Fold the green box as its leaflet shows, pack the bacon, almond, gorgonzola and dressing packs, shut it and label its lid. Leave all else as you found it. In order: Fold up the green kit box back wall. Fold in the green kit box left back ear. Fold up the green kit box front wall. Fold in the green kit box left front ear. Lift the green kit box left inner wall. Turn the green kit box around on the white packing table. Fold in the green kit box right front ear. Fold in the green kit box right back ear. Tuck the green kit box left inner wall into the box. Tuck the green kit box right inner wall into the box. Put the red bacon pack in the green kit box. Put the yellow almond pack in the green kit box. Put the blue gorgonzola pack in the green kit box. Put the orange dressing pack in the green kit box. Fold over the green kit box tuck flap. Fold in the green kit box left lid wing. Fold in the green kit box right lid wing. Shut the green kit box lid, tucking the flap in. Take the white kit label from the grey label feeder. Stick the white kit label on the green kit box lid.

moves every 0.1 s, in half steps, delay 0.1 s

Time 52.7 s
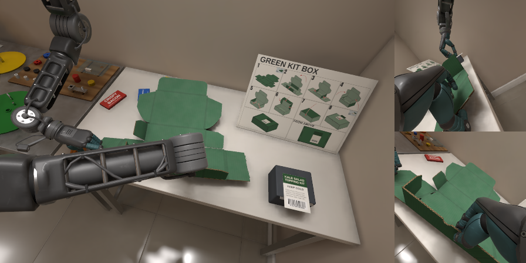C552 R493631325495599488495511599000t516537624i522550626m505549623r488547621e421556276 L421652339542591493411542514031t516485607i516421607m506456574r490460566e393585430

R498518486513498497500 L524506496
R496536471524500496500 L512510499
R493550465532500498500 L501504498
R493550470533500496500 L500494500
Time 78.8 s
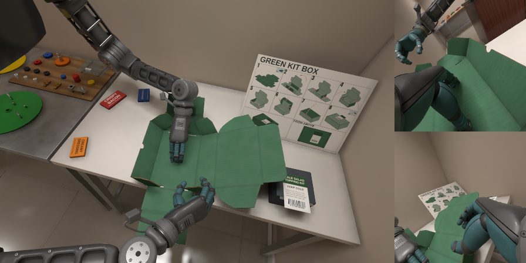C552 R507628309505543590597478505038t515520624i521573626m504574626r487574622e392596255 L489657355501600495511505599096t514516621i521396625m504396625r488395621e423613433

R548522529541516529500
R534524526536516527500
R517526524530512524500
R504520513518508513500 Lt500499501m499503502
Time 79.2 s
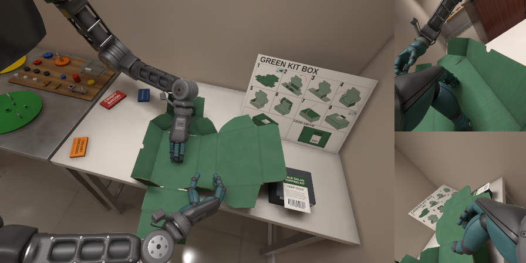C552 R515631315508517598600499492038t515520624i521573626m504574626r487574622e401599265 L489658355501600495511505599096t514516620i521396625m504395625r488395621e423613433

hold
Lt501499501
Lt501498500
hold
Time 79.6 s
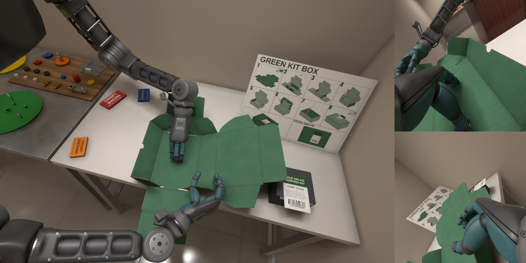C552 R516632316510512599599503490038t515520624i521573626m504574626r487574622e401601268 L489657355501600495511505599096t514516621i521396625m504395625r488395621e423613433

hold
R487510503
R475518505
R466516505
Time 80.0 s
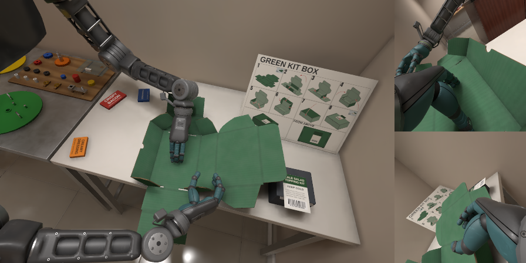C552 R515634317510512599599503490038t515520624i521573626m504574626r487574622e401601268 L489657355501600495511505599096t515515620i521396625m504395625r488395621e423613433

R463504502 Lt500499501
R458494504501500498500
R453488508500498496500
R448490510
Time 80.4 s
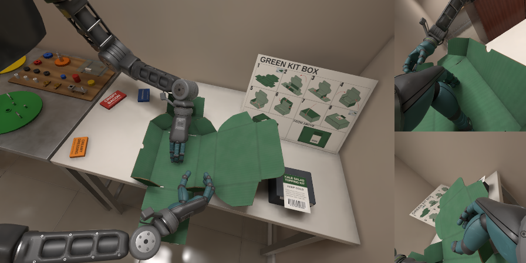C552 R507634318510512599599502489038t515520624i521573626m504574626r487575622e393604265 L489657355501600495511505599096t515516620i521396625m504395625r488395621e423613433

R445496508499500497500
R441502506500500496500r500498499e446506482
R440508508
R445516508501498498500 Lm499504501
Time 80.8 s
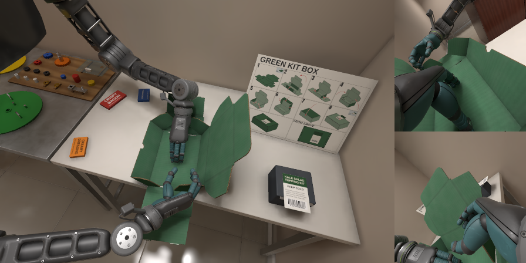C552 R497632319511513599599498490038t515521624i521573626m504574626r488575621e383605261 L489657355501600495511505599096t515516620i521396625m504395625r488395621e423613433

R449518508501500498500r499498500 L494510504
R466516505501500498500 L494466504
R483510503 L492414503
L480382495504502500500t500497502m500499500
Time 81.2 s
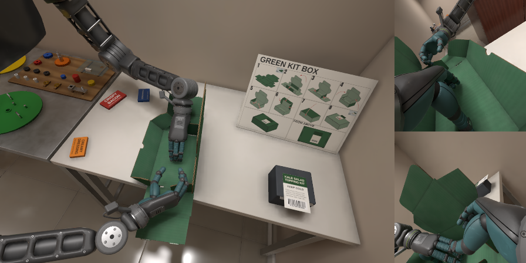C552 R488634320511513599599495489038t515521624i521573626m504574626r488574621e374607261 L488653355500600496511504599096t515515621i521396625m503398626r488395621e423613433

Rr498498500 L459392484503504499500t500496502m501497499
L419436469502508501500t500497502
L390478456504512502500e459516493
L377500452504512502500e447520489
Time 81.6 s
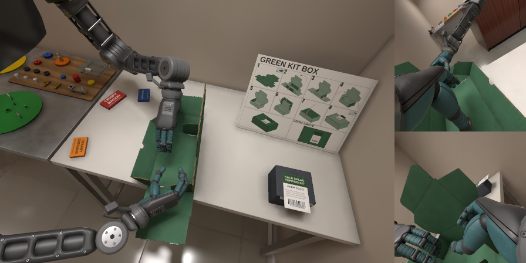C552 R489634320511513599599495490038t515521624i521573626m504574626r488573621e374607261 L477635351500600498515502599096t515511623i521396625m504396625r488395621e424612434

L379504451502512501500e446518491
L392520457502512501500e451514496
Rr499500501 L411540464502510501500e454512497
L445566479
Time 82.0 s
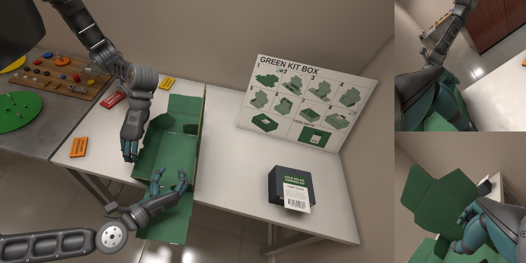C552 R489634320511513599599495490038t515521624i521573626m504574626r488573621e374607261 L454637342500600500523500597096t515511623i521396625m504396625r488395621e413616432

L481580493
L521556499
L547522496e537492498
Rr498498499 L564498492498500499500e562486497
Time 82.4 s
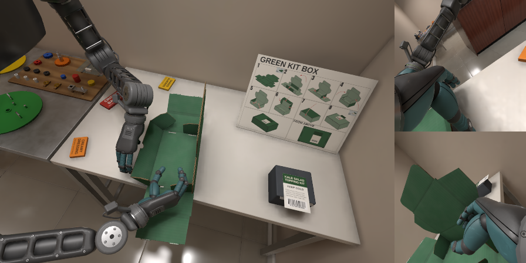C552 R488634320511513599599495490038t515521624i521573626m504574626r488574622e374607261 L452650340500600500524500597096t515511623i521395625m504396625r488395621e409617433

R499508502500500500500 L565496495e557484493
R495514502499500488500 L544498497r499500500
R490520502498500477500 L517500497r498501501
R487524504499500470500r499500500
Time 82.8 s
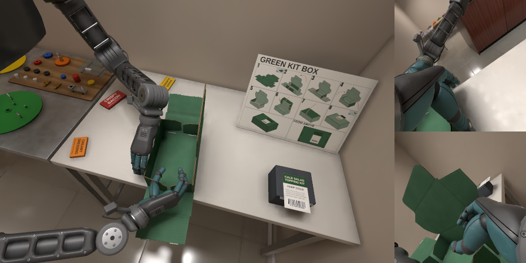C552 R488635320512513598599489490038t515521624i521573626m504574626r487573621e374608263 L462649338500600500525500597096t515511623i521395625m504396625r489395621e419614432

R489524504499498470500r499500500
R492520503497500479500
R495516502500500487500 L499494502
R495512502500500496500 L487450503r498501500
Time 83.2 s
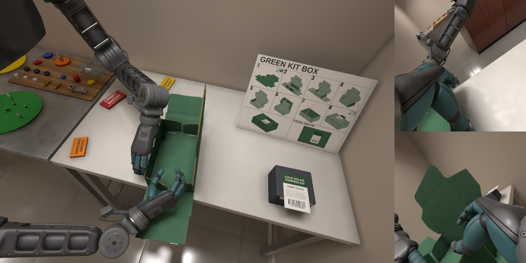C552 R487637320514512598595469490038t515521624i521573626m504574626r488575621e373612272 L462649338500600500525500597096t515511623i521395625m504396625r488395622e419614431

R497510501 L480406508t500495501i500507501m500506500r499506500
Rt498499500r498498500 L508396524500496500500t500489501i500514501m500512500r500511500
L547418544502490501500t500486500i500513500m500512500r501511500
Rt497498500r499497500 L585440558502488501500t500489500i500510500m500511500r501511500
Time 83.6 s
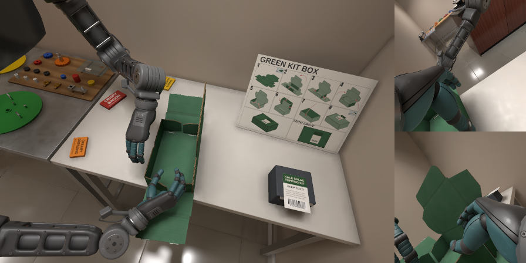C552 R487637320514512598594467490037t517521624i521573626m504574626r487575621e373612273 L463632341501600500523500597082t515503625i521406626m504404625r487403622e422613433

Rr499497500 L600458563502488501500t500496500i500504500m500505500r500504500e544480511
L601468571502488501500t500497500m500501500r500504500
Rt497499500r499497500 L591474581502488501500t500491500i500505500m500502500
L565482602503492499500t500497500i500501500m500501500
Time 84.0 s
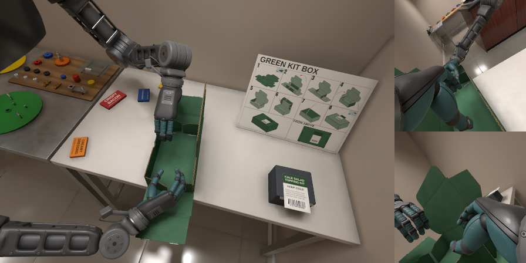C552 R487637320514512598594467490038t516520625i521573626m504574626r487574622e373613273 L483623355500600501514499599068t515495624i521412626m504411625r487411622e431609435

Rt496499500 L539492611503496499500t500491500i500505500m500504500
L513498576t500503500i500498500m500501500
L504500529
L499502502500500500500
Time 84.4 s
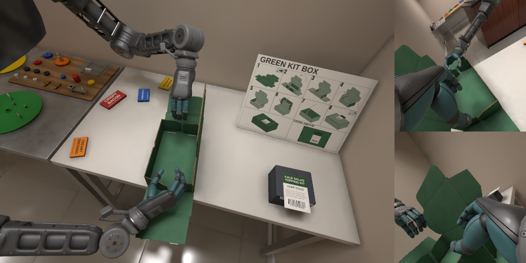C552 R487637320514512598594467490038t516520625i521573626m504574626r487574622e373613273 L491621373500600502511498599060t515490625i521415626m504414625r487412622e432606446

Rt496499499 L498502499
hold
Lt500501500
hold
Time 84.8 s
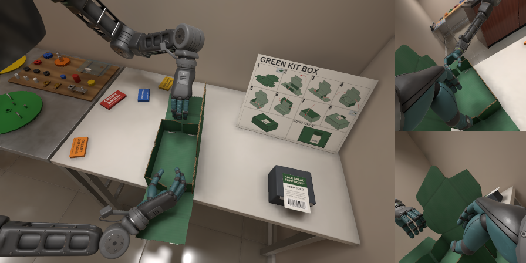C552 R487637320514512598594468490038t516521624i521573626m504574626r487574622e373613273 L491621373500600502511498599065t515493625i521413626m504413625r487412622e432606446

Le494508486
Le486518466
Le479522452
Le479522447
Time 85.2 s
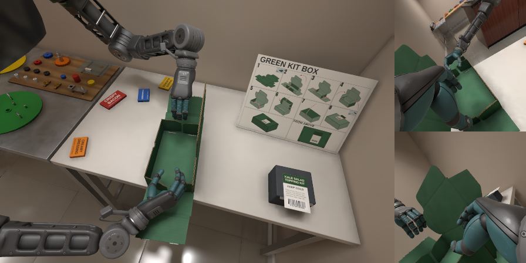C552 R487637320514512598594468490038t515521624i521573626m504574626r487573622e373613273 L491621373500600502511498599065t515494625i521413626m504413625r487412622e431607443

Rt495498500 Le479520445
Rr499499500 L497502501e484514456
hold
hold
